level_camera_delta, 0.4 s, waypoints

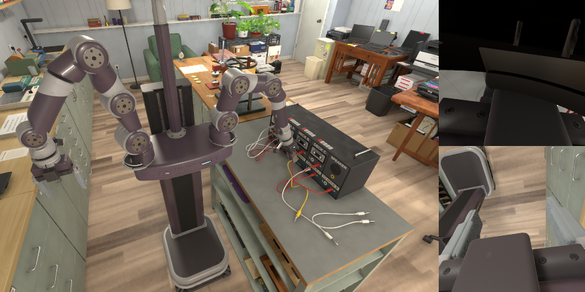R -524 586 519, 0 100 0, -92 0 -39, 94. L 410 840 955, 41 91 -8, 40 -26 -88, 20. Base. Camera 889, 0 62 79, 100 0 0

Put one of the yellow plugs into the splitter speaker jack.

R501500500500500500500 L488473499500500501508 B500500500
